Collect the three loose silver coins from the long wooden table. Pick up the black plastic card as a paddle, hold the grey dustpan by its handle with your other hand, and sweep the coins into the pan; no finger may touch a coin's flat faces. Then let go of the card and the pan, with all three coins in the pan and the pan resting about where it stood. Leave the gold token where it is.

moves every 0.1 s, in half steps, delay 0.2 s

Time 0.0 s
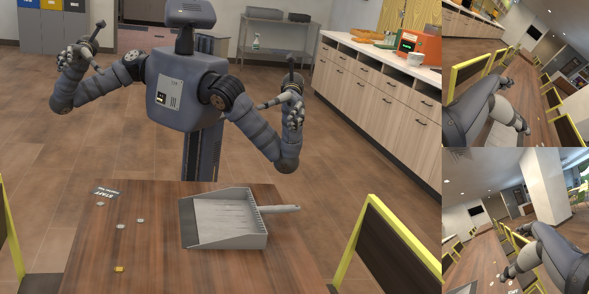C523 R404579569557537427436465432096t515488623i521606624m504606625r487607622l472604602e356638649 L547589534428529437434500575096t515512623i521394624m504394625r487393622l472396602e575654600

hold
Lm500502500
Li498500500m500519499r500511501l500502501
Li496500500m500544485r500542494l502524507
Li495500500m502556462r502564467l506554496
Li496500500m502543456r503553448l507562468
Lm502519467r502525452l504540454
Lm501505486l502513464
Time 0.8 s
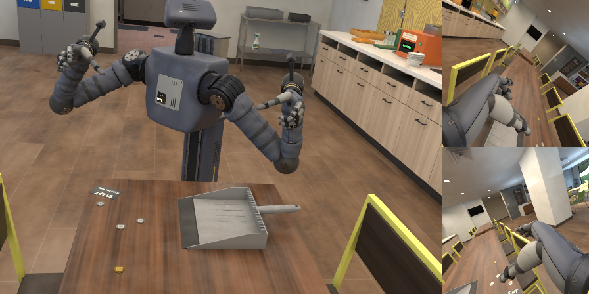C523 R404579569557536427436465432096t515488623i521606624m504606625r487607622l472604602e356638649 L547589534428529437434500575077t515512623i517395624m505446601r488448605l476435606e575654600

Lm500502493
Lm500500495r500500498
Lr500500499l501500498
Ri501500500r500489501l500498501
Ri502500500m501500500r500458494l502476507 Ll500500498
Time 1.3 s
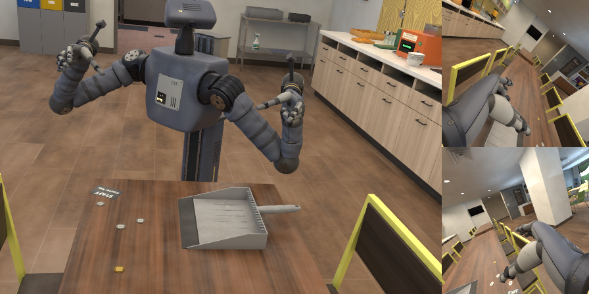C523 R404579569557536427436465432096t515488623i521606624m504606625r487607622l472604602e356638649 L547589534428529437434500575072t515512623i515395624m506457575r490460567l479461563e575654600

Rm502500500r502436467l506446496 Ll500500498
Rm502500500r503447447l507438468
Ri501500500r502475452l504460454 Ll500500498
hold
Rl501500485
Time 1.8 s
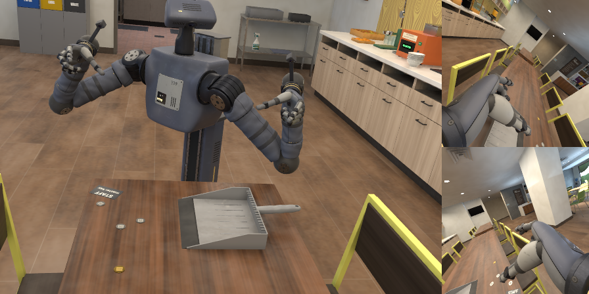C523 R404579569557536427436465432096t515488623i523606624m506606625r490540582l478542588e356638649 L547589534428529437434500575072t515512623i515395624m506456574r490460566l479461561e575654600

Rr500500498l501500497
Rl501500498
R507502500502496497500
R516504499503492492500r500500499l500500498e496496502
R524506501506488489500l500500498e494492505
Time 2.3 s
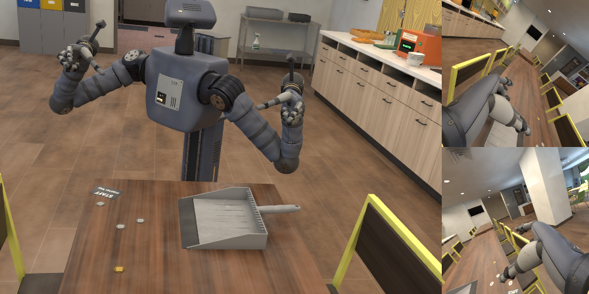C523 R405579569558536427436465432096t515488623i524605624m506606625r490540567l479539562e356638649 L547589534428529437434500575072t515512623i515395624m506456574r490460566l478461560e575654600

R533510502509484484500e494488505
R544512505514480478500e491486506
R550514507518478473500e488484506
R554516511521474468500e487482510
R556518515528472463500e486480512
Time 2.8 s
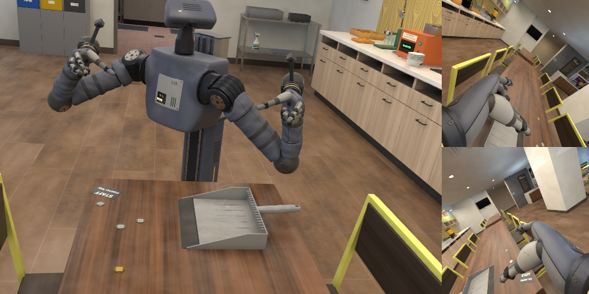C523 R414582570573532440442481420096t515488623i524605624m506606625r490540566l478539560e355635650 L547589534428529437434500575072t515512623i515395624m506456574r490460566l478461560e575654600

R558518519532472457500e486476512
R556518522540474450500e484474515
R554516525548474446500e484472515
R547512528555476444500e484470518
R540508527561480438500e486468519
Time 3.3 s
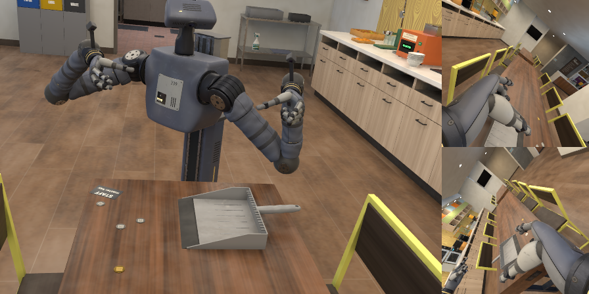C523 R431586576594511468466528410096t515488623i524605624m506606625r490540566l478539560e351630653 L547589534428529437434500575072t515512623i515395624m506456574r490460566l478461560e576654600

R532506524568484436500e484468521
R522502517575490434500e484468521
R510498510582494431500e486470522
R500496503586498429500e488468526
R490496493588502429500e488468526
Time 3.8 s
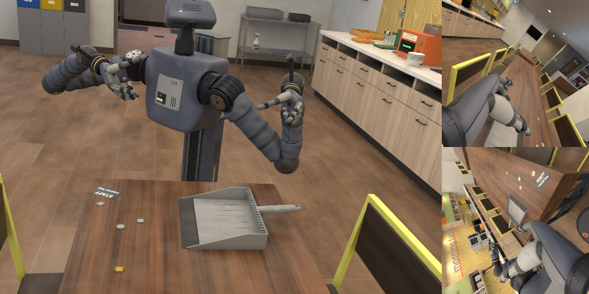C523 R440586582592468475514583447096t515488623i524605624m506606625r490540566l478539560e347621659 L547589534428529437434500575072t515512623i515395624m506456574r490460566l478461560e576654600

R479498484591506428500e488470529
R470502477592512427500e491472528
R462508471592514427500e492472531
R454514468591516426500e493474530
R446520465588520426500e494476531
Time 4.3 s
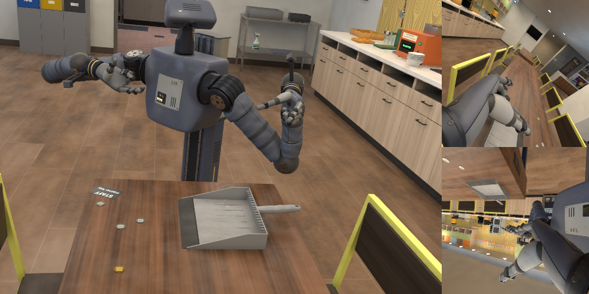C523 R433585577558454432572568515096t515488623i524605624m506606625r490540566l478539560e344612666 L547589534428529437434500575072t515512623i515395624m506456574r490460566l478461560e575654600

R441526466584522428500e496480532
R438532469580522430500e497480530
R438536473576524432500e497484530
R437538478569524434500e498480529
R439540482562524437500
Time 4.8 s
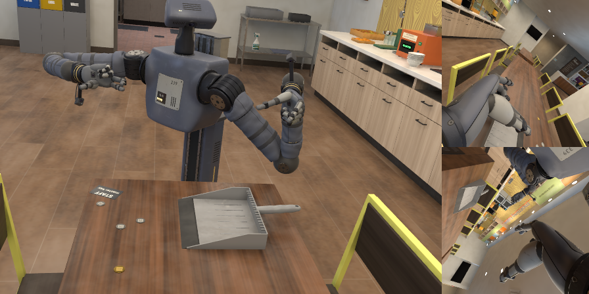C523 R416594566521498402597486521096t515488623i524605624m506606625r490540566l478539560e342606674 L547589534428529437434500575072t515512623i515395624m506456574r490460566l478461560e575654601

R442540487557524440500
R449538492551524446500
R454536495543522452500
R460534497537520458500
R466528499529518464500
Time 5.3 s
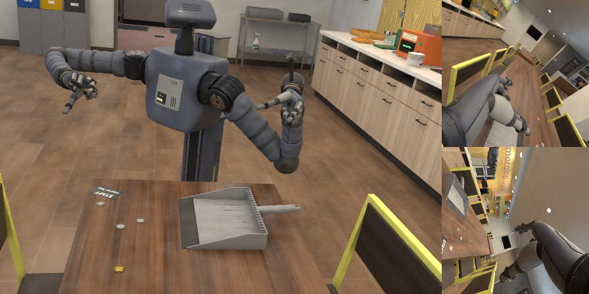C523 R400606562512543411572435478096t515488623i524605624m506606625r490540566l478539560e342602681 L547589534428529437434500575072t515512623i515395624m506456574r490460566l478461560e576654600

R472522501523514472500
R480518503518510479500
R489510502512508487500
R494504501505504494500
hold
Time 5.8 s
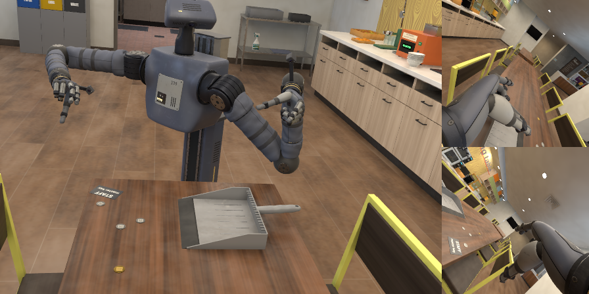C523 R392614563515560421547426453096t515488623i524605624m506606625r490540566l478539560e343600685 L547589534428529437434500575072t515512623i515395624m506456574r490460566l478461560e576654600

R500500500500500500500
hold
hold
L489504492502504501500t500493502i500512502
L474510481503510502500t500488501i500517499
L455518466506516505500t500489501i500515497
